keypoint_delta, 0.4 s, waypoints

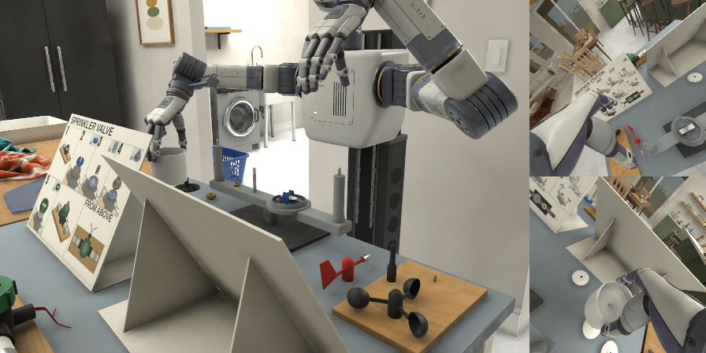R -248 251 1061, -1 100 0, -61 -1 -79, 85, tips 15 0 125, 24 100 126, 6 98 126, -10 42 56, -22 42 51. L 108 70 809, 0 100 0, 74 0 67, 96, tips 15 12 123, 21 -106 124, 4 -106 125, -13 -107 122, -28 -104 102. Camera 417, -1 29 96, 100 3 0

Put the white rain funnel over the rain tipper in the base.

R634449430484500494524501504t501516501i499492502m500491500r500499500l500500500 L500500500
